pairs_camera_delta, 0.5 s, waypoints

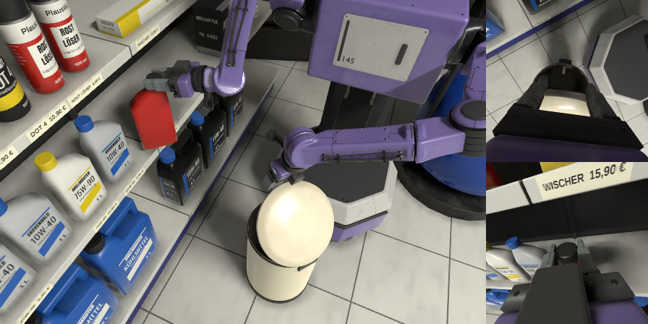R -236 -218 876, -96 -7 28, 25 -72 65, 39. L 106 49 953, -16 40 90, 88 -36 31, 75. Camera 1292, 1 -64 -77

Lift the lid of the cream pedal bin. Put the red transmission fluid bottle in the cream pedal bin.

R: position x=+73 y=+46 z=-17 rotation rx=+0.6 ry=-2.2 rz=-3.7 grip=-9 | L: position x=+58 y=+35 z=-124 rotation rx=+15.2 ry=-6.0 rz=+5.2 grip=-9
